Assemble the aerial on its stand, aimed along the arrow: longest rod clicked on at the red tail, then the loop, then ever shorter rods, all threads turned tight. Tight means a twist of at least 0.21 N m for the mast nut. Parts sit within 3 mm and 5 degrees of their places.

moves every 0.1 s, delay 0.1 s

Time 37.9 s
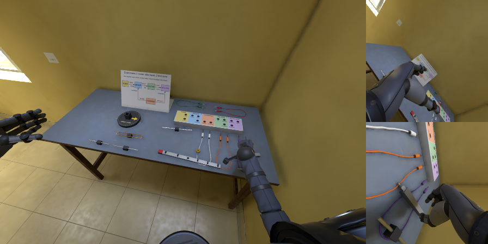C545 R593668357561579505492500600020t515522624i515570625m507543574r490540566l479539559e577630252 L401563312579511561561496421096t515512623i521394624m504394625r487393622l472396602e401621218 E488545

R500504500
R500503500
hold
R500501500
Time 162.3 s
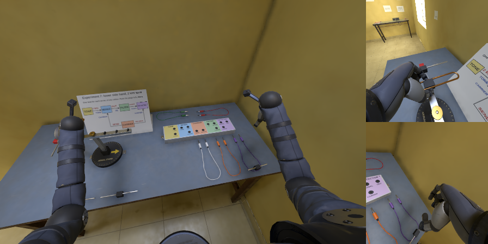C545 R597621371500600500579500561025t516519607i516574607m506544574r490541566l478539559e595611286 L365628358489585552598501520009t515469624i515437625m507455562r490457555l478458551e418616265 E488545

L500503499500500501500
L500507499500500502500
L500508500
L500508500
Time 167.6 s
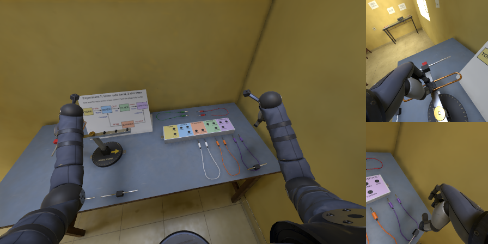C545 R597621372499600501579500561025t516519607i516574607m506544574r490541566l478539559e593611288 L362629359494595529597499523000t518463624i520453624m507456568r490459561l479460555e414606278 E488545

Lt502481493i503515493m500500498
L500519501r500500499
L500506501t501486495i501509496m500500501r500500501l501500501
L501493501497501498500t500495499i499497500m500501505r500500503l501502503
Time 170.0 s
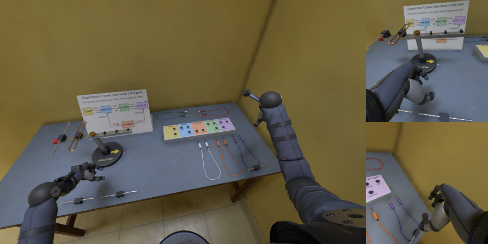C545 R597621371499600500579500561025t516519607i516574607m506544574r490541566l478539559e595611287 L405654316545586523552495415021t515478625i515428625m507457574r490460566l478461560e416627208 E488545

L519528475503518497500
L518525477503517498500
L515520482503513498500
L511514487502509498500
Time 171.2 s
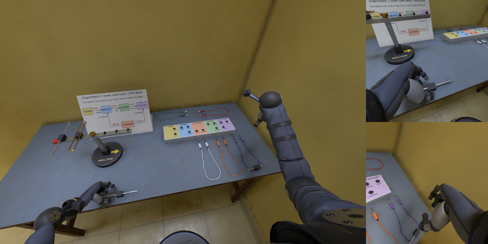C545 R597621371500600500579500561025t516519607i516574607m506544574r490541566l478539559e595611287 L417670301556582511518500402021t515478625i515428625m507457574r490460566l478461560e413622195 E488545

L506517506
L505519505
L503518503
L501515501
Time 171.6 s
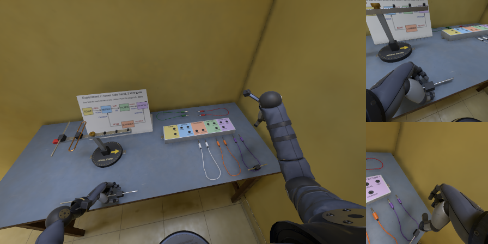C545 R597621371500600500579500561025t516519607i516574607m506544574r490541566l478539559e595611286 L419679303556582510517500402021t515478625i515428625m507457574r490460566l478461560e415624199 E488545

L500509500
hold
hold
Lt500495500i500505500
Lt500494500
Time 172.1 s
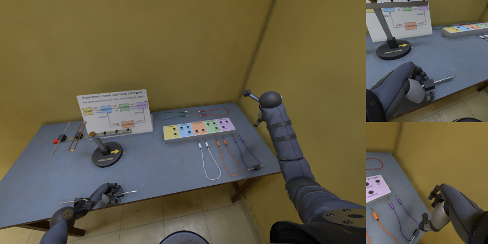C545 R597621371500600500579500561025t516519607i516574607m506544574r490541566l478539559e595611287 L419681303556582510517500402021t515478625i515428625m507457574r490460566l478461560e415624200 E488545

Lt500494500i500506500
Lt500495500i500506500
Lt500495500i500506500
Lt499495500i500506500
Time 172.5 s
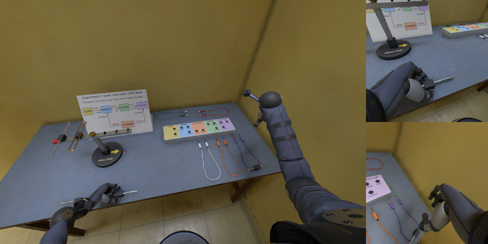C545 R597621371500600500579500561025t516519607i516574607m506544574r490541566l478539559e595611287 L419681303556582510518500402012t515472625i515434626m507457574r490460566l478461560e415624200 E488545

Lt500499500i500502500
Lt500492497i501509497m500500499r500500499l501499499
Lt502484494i503517494m500500497r500500497l501499498
Lt502478492i504521492l501500497
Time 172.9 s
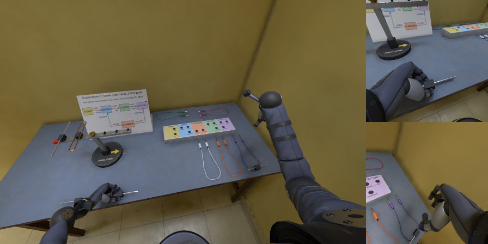C545 R597621371499600500579500561025t516519607i516574607m506544574r490541566l478539559e595611287 L419681303556582510518500402009t515470625i515437626m507457574r490460566l479461559e415624200 E488545

Lm500500497r500500497l501500497
Lm500500497r500500497
Lm500500497r500500497l501500498
Lt503479493i502521492m500500497r500500497l500500498
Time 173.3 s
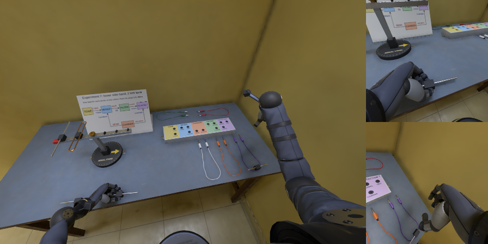C545 R597621371500600500579500561025t516519607i516574607m506544574r490541566l478539559e595611287 L419681303556582510518500402007t515469624i517438625m507456569r490460562l479461556e415624200 E488545

hold
L500498500m500500497r500499497l500500498
L499487500499498500500
L499475501498496499500m500500497l500499498
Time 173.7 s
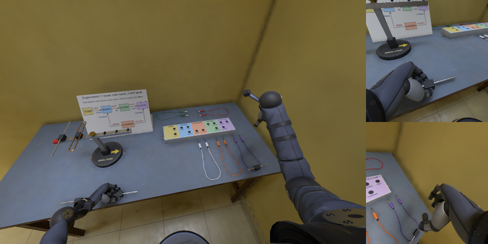C545 R597621371500600500579500561025t516519607i516574607m506544574r490541566l478539559e595611287 L419681303556582510518500402007t515469624i515438625m507456567r490460559l479461554e415624200 E488545

L498467504497491497500
L495463508496486496500m500499498r499499499
L493461514495483496500e509505505
L491460518495482497500r500499499l500499499e510508514
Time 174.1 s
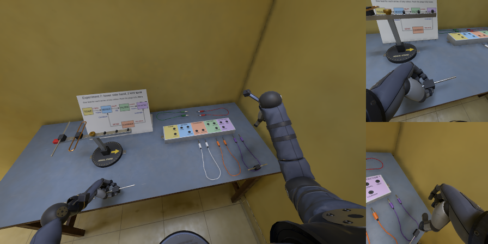C545 R597621371500600500579500561025t516519607i516574607m506544574r490541566l478539559e595611287 L418667305557581514531495405007t515469624i515438625m507456564r490459557l479460552e415624198 E488545

L489459522496482497500e508508521
L488460524497482497500
L487461525497482498500r500499499l500499499
L486463526498482499500
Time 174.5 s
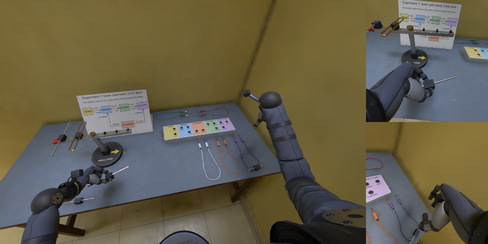C545 R597621371500600500579500561025t516519607i516574607m506544574r490541566l478539559e595611286 L413650315556579525555487418007t515469624i515438625m507455563r490458557l478459551e419627206 E488545

L487466527499482500500
L488469526499481500500
L488472526499481500500
L489475526499482501500
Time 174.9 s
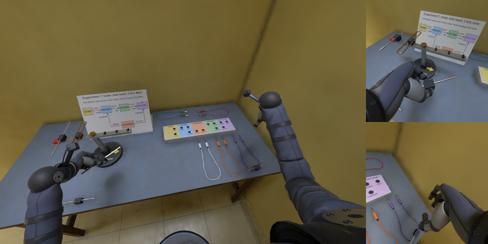C545 R597621371500600500579500561025t516519607i516574607m506544574r490541566l478539559e595611286 L407634327547579538576485437007t515469624i515438625m507455563r490458556l478458551e421629223 E488545

L490479525499482502500e502497537
L490482524500482502500e495494531
L491486524500482502500e497493529
L492490524500482503500e498491528
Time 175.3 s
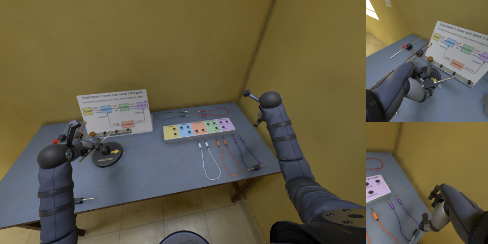C545 R597621371500600500579500561025t516519607i516574607m506544574r490541566l478539559e595611286 L400624340531581550592486464007t515469624i515438625m507455563r490458556l478458551e421627242 E488545

L494494524501482503500e497491525
L494497523501482503500e502492525
L496501523501482503500e501491525
L497505524501482503500e495488524
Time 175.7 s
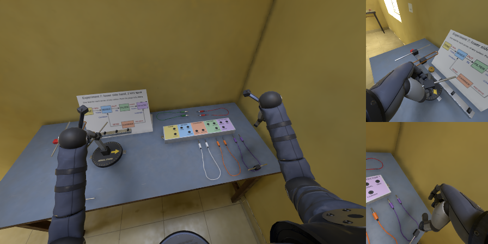C545 R597621371500600500579500561025t516519607i516574607m506544574r490541566l478539559e595611286 L397622350515581556599490488007t515469624i515438625m507455563r490458556l478458551e421624251 E488545

L497508523500482504500e495486524
L498509522501484503500e499487524
L500509517501487502500e502490519
L500507512500491502500e501492514
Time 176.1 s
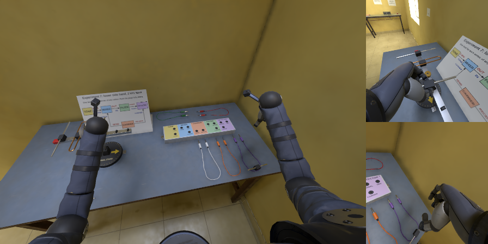C545 R597621371500600500579500561025t516519607i516574607m506544574r490541566l478539559e595611286 L395625360495581559599495514007t515469624i515438625m507455563r490458556l478458551e419618262 E488545

L500503506500495502500e498494508
L500501502e496496503
Le496498500
hold
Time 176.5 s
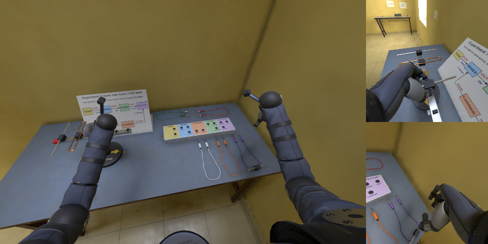C545 R597621371499600500579500561025t516519607i516574607m506544574r490541566l478539559e595611286 L395627364488581558597498523007t515469624i515438625m507455563r490458556l478458551e419616266 E488545

hold
hold
hold
L501504501499500499500
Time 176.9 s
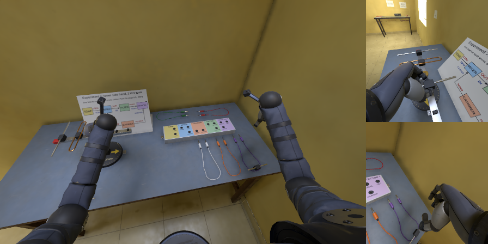C545 R597621371499600500579500561025t516519607i516574607m506544574r490541566l478539559e595611286 L395627364488581558597498523007t515469624i515438625m507455563r490458556l478458551e418615266 E488545

L501507501498501499500
L501508501498501499500
L501508500
L500508500
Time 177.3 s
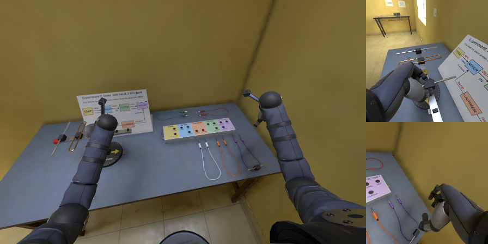C545 R597621371500600500579500561025t516519607i516574607m506544574r490541566l478539559e595611286 L395629364490582556597497522007t515469624i515438625m507455563r490458556l478458551e419615266 E488545

L500507500
L500504500
hold
hold
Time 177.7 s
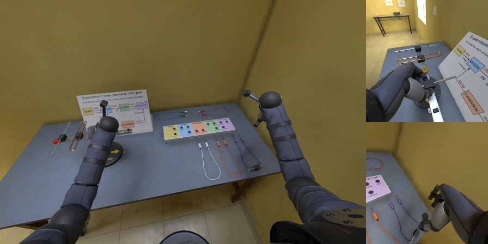C545 R597621371500600500579500561025t516519607i516574607m506544574r490541566l478539559e595611286 L395632364490582556597497522007t515469624i515438625m507455563r490458556l478458551e419616266 E488545

Lt503484495i503516495
Lt501495499i501505499
Lt500501500i500499500
Lt499502500i499498500
Lt500503500i500497500
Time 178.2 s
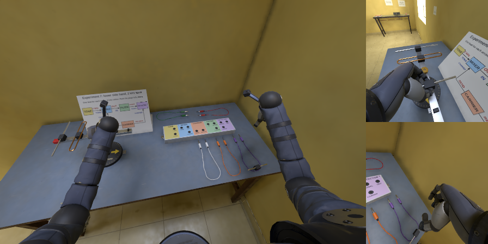C545 R597621371499600500579500561025t516519607i516574607m506544574r490541566l478539559e595611286 L395632364490582556597497522010t516470624i515436626m507455563r490458556l478458551e419616266 E488545

Lt500504500i500496500
Lt500504500i500496500m500500502r500500503l501502504
Lm500502507r500501503l500501503
Lm499502508r500502507l501502506
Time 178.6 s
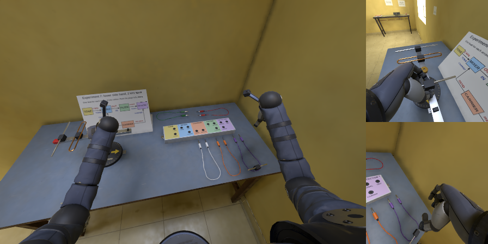C545 R597621371499600500579500561025t516519607i516574607m506544574r490541566l478539559e595611286 L395632364490582556597497522016t515474624i515432626m507455564r490458557l478459552e419616266 E488545

Lm499501507r500500504l500501502
Lm500500502r500501503l501502503
Lm500500502r500500502l501501503
L500499500499500500500m500500502
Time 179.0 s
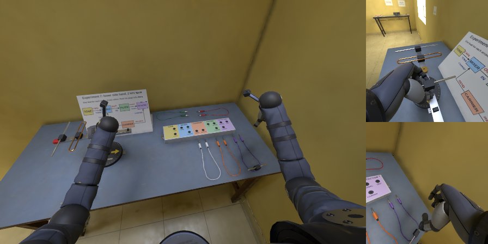C545 R597621371499600500579500561025t516519607i516574607m506544574r490541566l478539559e595611286 L395632364490582556597497522016t515475624i515431626m506457571r490459562l479461556e419616266 E488545

L500493500496501500500r500500502
L499486501492502499500m500499502r500500502l500500501
L499484502489502499500l500500501
L499486502487502499500t500496500i500506500r500500502
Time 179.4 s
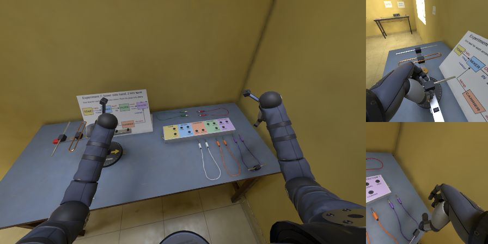C545 R597621371500600500579500561025t516519607i516574607m506544574r490541566l478539559e595611287 L395629364491586551598498521016t515475624i515431626m506457573r490459564l479461559e419614269 E488545

L499490502486502498500
L499494502487502498500t500496500i500507500
L500498501492501499500t500496500i501507499
L500500500497500500500t500496500i501507500
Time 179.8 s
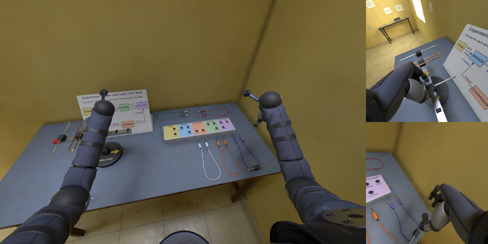C545 R597621371500600500579500561025t516519607i516574607m506544574r490541566l478539559e595611286 L395625364495595532598499518010t515471624i515437626m506457574r490459566l479461559e419606278 E488545

Li501506500
Lt500496500i501505500
L500501500t500496500i501506500
L500502500t500496500i501506500
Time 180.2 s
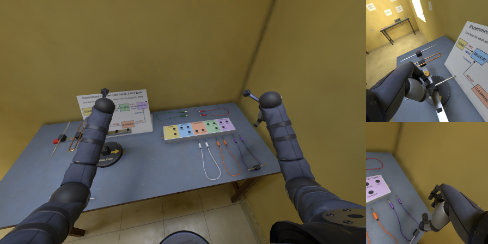C545 R597621371500600500579500561025t516519607i516574607m506544574r490541566l478539559e595611287 L395625364495595531598499519003t515468624i516443626m506457574r490459566l479461559e419606278 E488545

L500503500t500496500i500505499
L500505500t500496500i500503499
L504507500t500496500
L508508501t500495500
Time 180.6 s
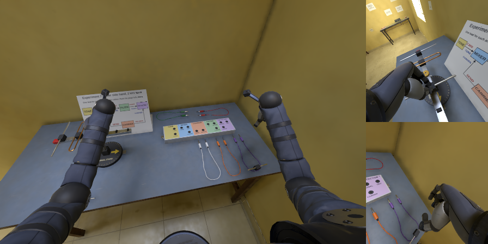C545 R597621371499600500579500561025t516519607i516574607m506544574r490541566l478539559e595611286 L395626364495595531598499519000t515463624i517449625m506457574r490459566l479461559e419606277 E488545

L506509501499501499500t500495500
L502510500498501499500t500494498i500504499
L500514500497500498500t502483494i503516494m500500497r500500497l500499498
L500517501497500498500t503473488i505525488l501500497
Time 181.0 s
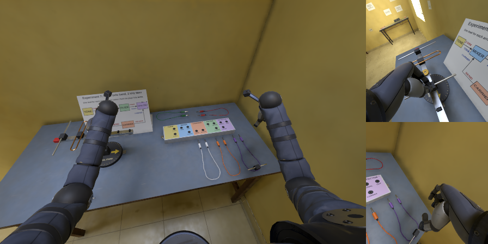C545 R597621371499600501579500561025t516519607i516574607m506544574r490541566l478539559e594611287 L397628365495595530598499518000t515462625i517450625m506457574r490459566l479461559e420607279 E488545

L500519501497500498500t503470486i505527486m500500497
L501521501m500500497r499500497l501500497
L501522501497501498500m500500497
Lt503470486m500500497r500500497l500500498
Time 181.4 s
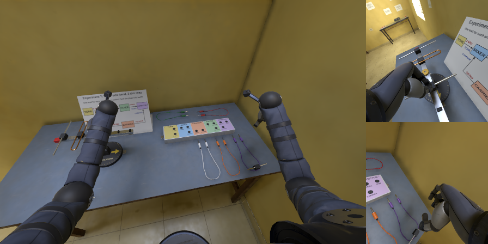C545 R597621372499600501579500561025t516519607i516574607m506544574r490541566l478539559e594611288 L396629366496595530598499518000t516462625i518453624m506457570r490459562l479461556e420607280 E488545

Lm500500497r500500497l500500498
Lm500500497l500500498
Lm500500497r500499497l500499498
Lm500500497l500499498
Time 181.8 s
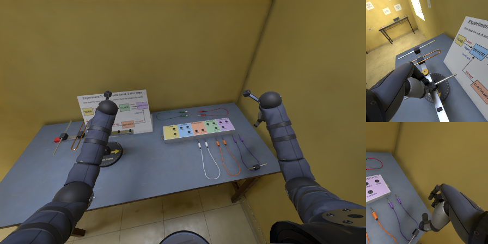C545 R597621372499600501579500561025t516519607i516574607m506544574r490541566l478539559e594611288 L396629366496595530598498518000t516462625i518453624m506456566r490460559l479461553e420607280 E488545

L500519500t503470486
L497506500t502478490i503515492m500500501r500500501l500500501e495498500
L493493499t500488496i500504498m500500506r500502503l501502503
L491485497500505498500t500505499i498486501m500500509r500501507l500501505
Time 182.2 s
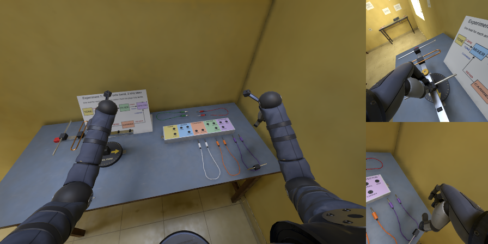C545 R597621371499600501579500561025t516519607i516574607m506544574r490541566l478539559e594611287 L396628365497596528598498518000t516462625i518453624m506456564r490459558l479460552e419606279 E488545

L491480493503511496500t500516500i498478501m500500508
L492484484504515495500t500518500i498479500
L490491477505517496500r500500502l501500502
L488497472505518496500r500500502
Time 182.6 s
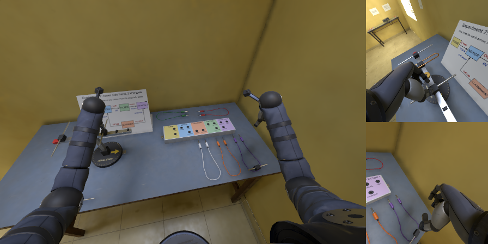C545 R597621371499600500579500561025t516519607i516574607m506544574r490541566l478539559e594611287 L393621360508595531600492500016t515475624i515431625m507457574r490460564l478461557e411610269 E488545

L486500469505518495500i500498500l500500502
L484503467505518496500
L484506464504518497500l500500501
L484510462504518497500e478507446
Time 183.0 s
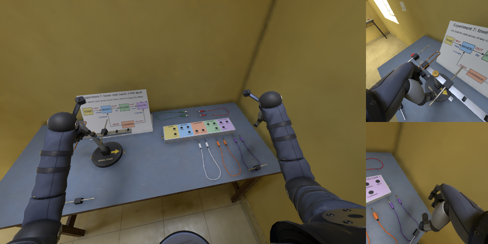C545 R597621371499600500579500561025t516519607i516574607m506544574r490541566l478539559e595611286 L388621348521592534596487475021t515478624i515428625m507457574r490460566l478461559e404615254 E488545

L484513462504518497500
L483517462504518497500
L483521464504518497500
L484525465505518498500
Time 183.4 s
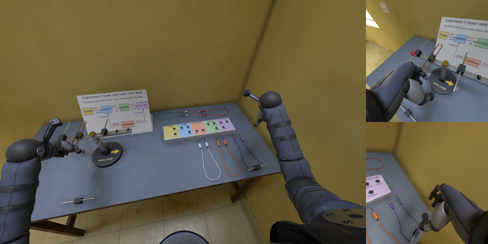C545 R597621371499600500579500561025t516519607i516574607m506544574r490541566l478539559e595611287 L382627331534588532585486449021t515479624i515428625m507457574r490460566l479461559e396617230 E488545

L485527466505517498500
L486529468504517498500
L486532470504518499500
L487534472504519499500
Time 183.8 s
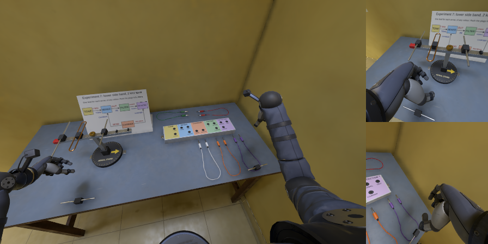C545 R597621371499600500579500561025t516519607i516574607m506544574r490541566l478539559e595611287 L375640314546585527565489424021t515479624i515428625m507457574r490460566l479461559e394614207 E488545

L489535473504518499500
L491536475505518499500
L493536477505518500500
L495535479504518500500
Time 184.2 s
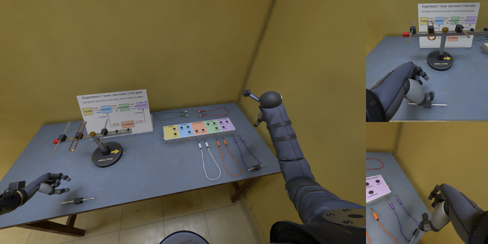C545 R597621371499600500579500561025t516519607i516574607m506544574r490541566l478539559e595611287 L371654303553583520544493411021t515479624i515428625m507457574r490460566l479461559e394612202 E488545

L497532482504517500500
L498525486504514500500
L499517490502510501500
L500509495501505501500
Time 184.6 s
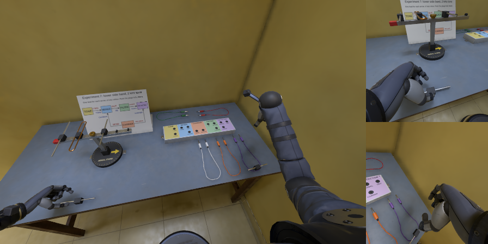C545 R597621371500600500579500561025t516519607i516574607m506544574r490541566l478539559e595611286 L369668294557581511519500402021t515479624i515428625m507457574r490460566l479461559e394614206 E488545

L501504498
L501501499500501500500
hold
hold
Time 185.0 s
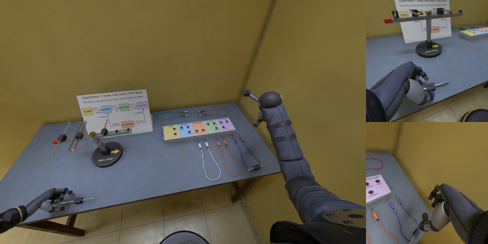C545 R597621371499600500579500561025t516519607i516574607m506544574r490541566l478539559e595611287 L369670293557582509516500401021t515479624i515428625m507457574r490460566l479461559e394614207 E488545

L502507503
L504513506
L505517506
L504518504
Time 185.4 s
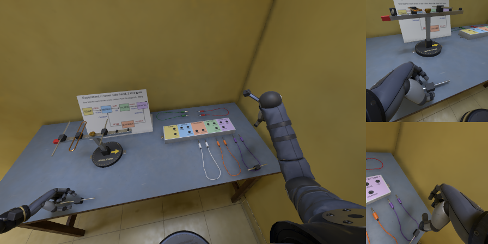C545 R597621371500600500579500561025t516519607i516574607m506544574r490541566l478539559e595611287 L370673294557582509516500401021t515479624i515428625m507457574r490460566l479461559e395615209 E488545

L503517503500501501500
L501515501
L500509500500500500500
hold
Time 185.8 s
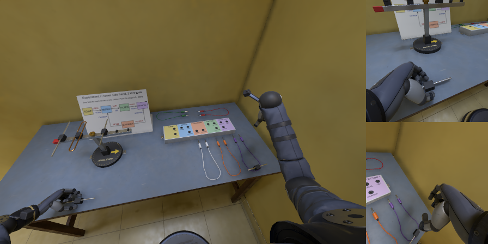C545 R597621371500600500579500561025t516519607i516574607m506544574r490541566l478539559e595611286 L371681296557582509515500401021t515479624i515428625m507457574r490460566l479461559e396617213 E488545

hold
Lt500496500i500503500
Li500504500
Lt500496500
Lt500496500i500504500
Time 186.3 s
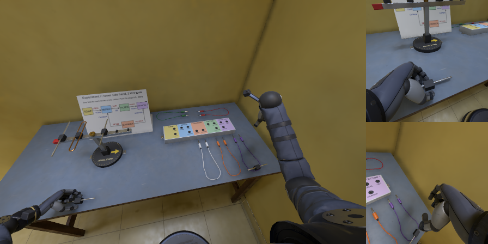C545 R597621371499600500579500561025t516519607i516574607m506544574r490541566l478539559e595611287 L371681295557582509515500401018t515476624i515430625m507457574r490460566l479461559e396617214 E488545

Li500504500
Lt500497500i500504500
Lt500497500i500504500
Lt500496500i500504500
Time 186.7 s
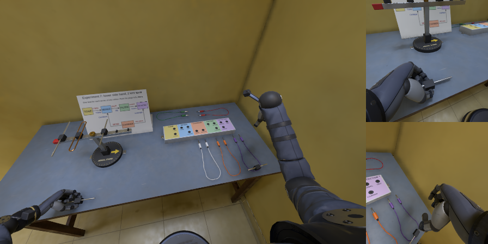C545 R597621371500600500579500561025t516519607i516574607m506544574r490541566l478539559e595611287 L371681295557582509515500401011t515472624i515435625m507457574r490460566l479461559e396617214 E488545

Li500504500
Li500503499
Lt501490497i502511497m500500498r500500498l500499498
Lt502482494i503518493m500500497r500500497l501500497
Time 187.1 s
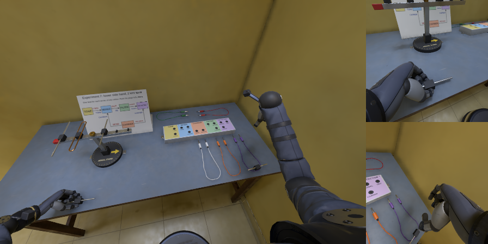C545 R597621371500600500579500561025t516519607i516574607m506544574r490541566l478539559e595611287 L371681295557582509515500401009t515471625i515437625m507457574r490460566l479461559e396617214 E488545

Lt502479493i503519493
Lt502479493i503520492m500500497r500500497l501499497
Lm500500497r500500497l500500498
Lm500500497l500500498
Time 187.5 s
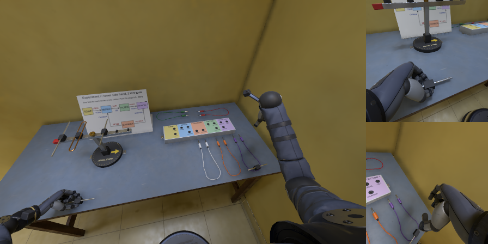C545 R597621371500600500579500561025t516519607i516574607m506544574r490541566l478539559e595611287 L371681295557582509515500401007t515469624i515438625m507456570r491460563l479460556e396617214 E488545

Lm500500497r500500497l500500498
L500498500
L500489500500498500500m500500497r500500497l500499498
L500480500500496500500
